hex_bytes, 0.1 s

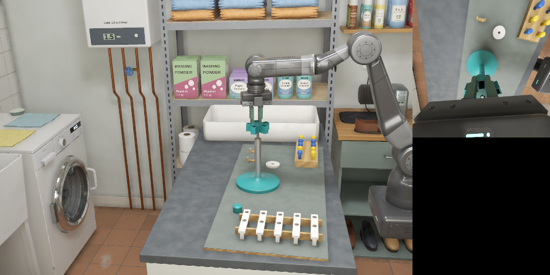R 166 568 1630, 0 100 0, 100 0 9, 18. Base. Camera 819, -1 36 93, 100 4 0

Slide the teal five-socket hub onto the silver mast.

80180981A800800800FF8800800800
